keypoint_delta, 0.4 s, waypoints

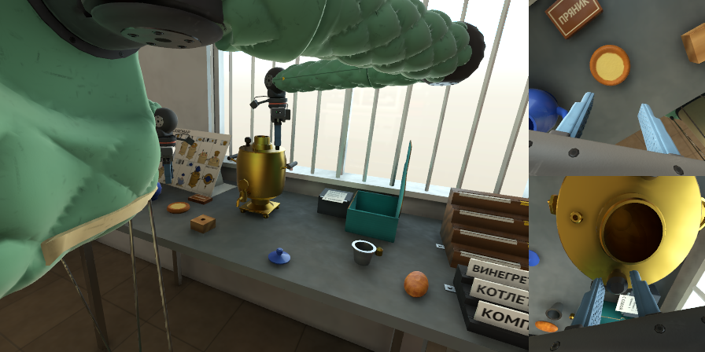R 53 152 959, 5 100 0, -1 0 100, 35. L -344 296 941, 1 100 -1, 24 -1 -97, 59. Base. Camera 437, 1 28 96, 100 -3 0

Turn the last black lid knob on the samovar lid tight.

R503500497535500528451500488 L500500500500499500500499500 B500500500
